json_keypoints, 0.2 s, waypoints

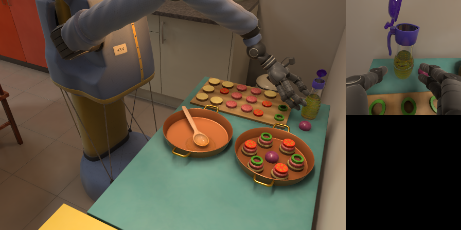R 904 217 78, 81 9 -58, 11 -99 0, 79, tips 0 -52 177, 15 50 178, -15 50 178. Base. Camera 1136 -894 729, -51 63 -59, 78 62 0
{"arm": {"points": [806.5, 206.6, 147.4, 898.5, 266.5, 78.0, 909.2, 167.6, 78.0], "thumb": [0.0, -51.6, 176.6], "index": [15.2, 50.3, 177.9], "middle": [-15.2, 50.4, 178.1]}, "base": [0.0, 0.0, 0.000]}

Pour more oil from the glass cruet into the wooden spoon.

{"arm": {"points": [823.9, 207.3, 136.7, 915.8, 268.4, 67.9, 927.4, 169.0, 68.0], "thumb": [0.0, -51.7, 176.6], "index": [15.2, 50.7, 177.9], "middle": [-15.2, 50.9, 177.9]}}
